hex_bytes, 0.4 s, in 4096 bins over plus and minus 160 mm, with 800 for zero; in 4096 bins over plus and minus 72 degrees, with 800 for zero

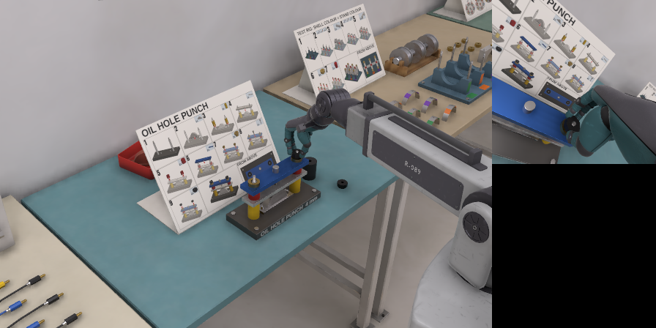R 142 881 1342, -1 100 0, -56 0 83, 19, tips 8 29 121, 26 60 122, 5 66 123, -8 29 66, -17 31 57. Base. Camera 1858, 0 57 82, 100 0 0

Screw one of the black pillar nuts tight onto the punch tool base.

7F97FF8098067F77ECC5872E5D393A8588EC86780D95C8AB8017FB8277FD7F7814800800800
